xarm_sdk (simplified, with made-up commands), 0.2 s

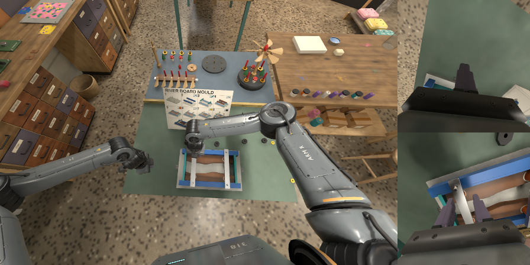R 408 -34 935, 0 0 -100, -36 -93 0, 42. L 385 232 952, 0 0 -100, 100 1 0, 0. Base. Head -12 67. Camera 217 -12 1706, 38 -8 -92, -20 -98 0
right.set_servo_cartesian([408.4, -34.2, 935.5, 179.9, 0.0, -20.9])
right.set_gripper_position(377)
left.set_servo_cartesian([384.6, 232.2, 952.4, 179.8, 0.2, 90.3])
left.set_gripper_position(0)
base.move(0.0, 0.0, 0.0)
head.move(-11.6, 67.0)

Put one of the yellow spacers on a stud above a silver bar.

right.set_servo_cartesian([453.4, -58.7, 932.5, 179.9, 0.0, -28.9])
left.set_servo_cartesian([384.5, 232.3, 952.5, 179.8, 0.2, 90.3])
left.set_gripper_position(1)
base.move(0.0, 0.1, 0.0)
